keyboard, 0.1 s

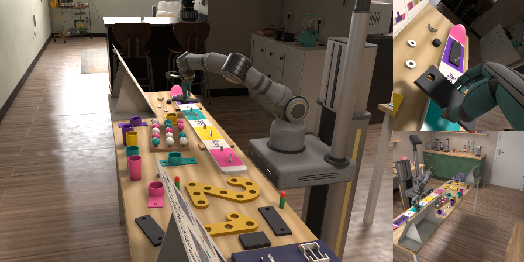R -39 507 1706, -1 100 1, 12 -1 99, 37, tips 12 12 105, 17 61 105, 3 62 105. Base. Camera 589, 1 36 93, 100 -2 0

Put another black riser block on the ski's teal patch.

> d5 s3 e7 x15
